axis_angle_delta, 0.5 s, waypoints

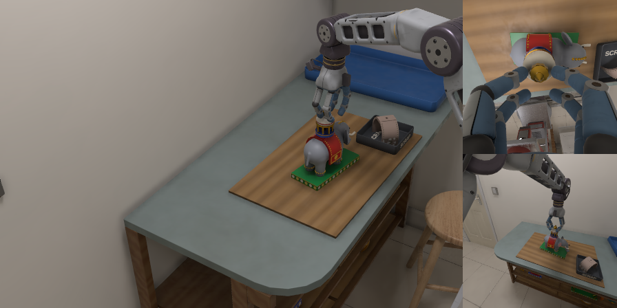R 883 -241 226, 1 0 -100, -16 -99 0, 30, tips 18 -23 147, 18 23 147, -18 22 146, -18 -22 146. Base. Camera 243 1106 1131, 49 -66 -58, -82 -57 -5

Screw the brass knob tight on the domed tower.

position: 0.8 -1.7 0.0; rotation: -0.01 0.01 1.00 64.6; gripper: 3.0; thumb: 0.0 0.0 0.0; index: 0.0 0.1 0.0; middle: 0.0 0.1 0.1; ring: 0.0 -0.2 0.0
base: 0.0 0.0 0.0
